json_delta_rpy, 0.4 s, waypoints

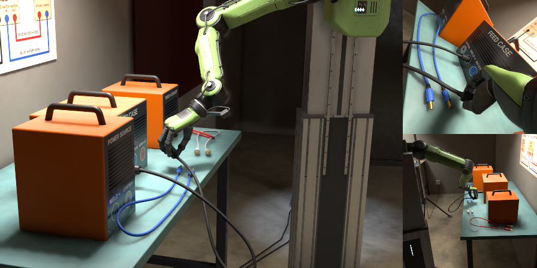R 244 -613 63, -10 -24 -96, 47 -87 17, 20, tips 15 28 124, 25 62 125, 6 64 125, -10 43 56. Base. Camera 1943 -668 588, -96 8 -27, 8 100 1

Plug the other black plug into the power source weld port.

{"arm": {"position": {"x": 35.1, "y": -16.8, "z": -10.6}, "rotation": {"roll": 6.5, "pitch": -7.6, "yaw": 12.0}, "grip": 0.06, "thumb": {"thumb_x": 7.6, "thumb_y": 39.3, "thumb_z": -18.2}, "index": {"index_x": -4.4, "index_y": -19.8, "index_z": -8.0}, "middle": {"middle_x": -0.7, "middle_y": -17.2, "middle_z": -8.4}, "ring": {"ring_x": 0.0, "ring_y": -0.8, "ring_z": 0.6}}}
